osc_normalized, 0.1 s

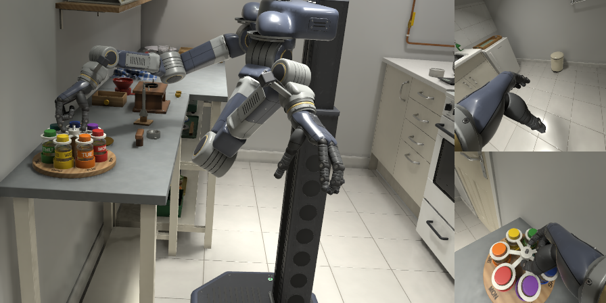R 615 152 110, -16 38 -91, 92 40 1, 25, tips 15 19 125, 15 74 126, 7 44 71, -10 40 63, -21 39 56. L 63 646 185, 24 34 -91, 64 -76 -12, 96, tips 15 12 123, 21 -106 124, 4 -106 125, -13 -107 122, -28 -104 102. Base. Camera 289 1512 546, -8 -94 -34, -100 6 7

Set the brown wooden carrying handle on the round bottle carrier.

[0.000, -0.018, 0.047, 0.000, 0.000, 0.000, 0.49, 0.000, 0.000, 0.000, 0.000, 0.000, 0.000, 0.000, 0.000, 0.000, 0.000, -0.003, 0.007, 0.000, 0.000, 0.000, 0.000, 0.000, 0.000, 0.000, 0.000, 0.000, -1.00, 0.000, 0.000, 0.000, 0.000, 0.000, 0.000, 0.000, 0.000, 0.000, 0.000, 0.000, 0.000, 0.000, 0.000, 0.000, 0.000, 0.000, 0.000]
